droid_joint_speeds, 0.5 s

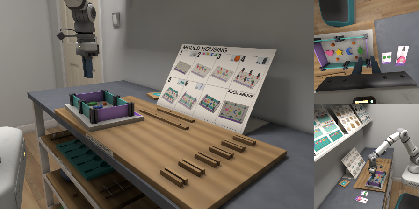R joints -53 28 97 0 55 44, 389 437 150, 1 0 -100, -17 99 0, 24. Torso joints 449. Camera 241 -497 305, 41 86 -29, 90 -43 2

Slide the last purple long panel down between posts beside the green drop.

[0.23, -0.30, 0.22, 0.00, 0.10, -0.23, 0.28, 0.000]
